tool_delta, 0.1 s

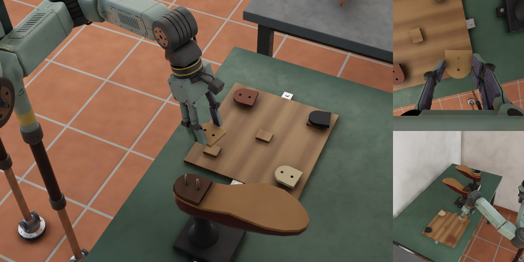R -15 1003 910, 23 95 -21, -66 0 -75, 52. Camera 1091, -3 74 67, 100 4 0

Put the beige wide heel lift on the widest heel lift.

R529523463502500495491
